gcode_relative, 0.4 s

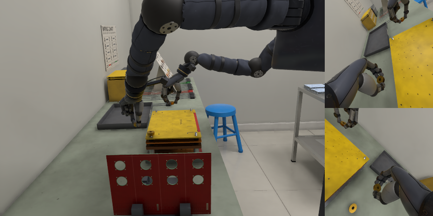R 596 36 112, 0 0 -100, 71 71 0, 17, tips 15 29 124, 23 61 125, 6 62 125, -11 43 56, -22 41 51. L 526 339 111, 1 0 -100, -87 49 0, 17, tips 15 -29 124, 24 -60 126, 6 -62 125, -10 -42 56, -22 -42 51. Base. Camera -167 980 448, 63 -72 -29, -76 -65 -5

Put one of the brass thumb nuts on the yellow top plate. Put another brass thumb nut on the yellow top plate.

T1 G91 G1 X-5.8 Y82.4 Z19.6 A-0.2 B0.1 C1.6 S2.4
T1 M100 (thumb) -1.4 0.9 0.5
T2 G91 G1 X-54.5 Y-12.8 Z14.4 A-0.2 B0.1 C-23.5 S2.1
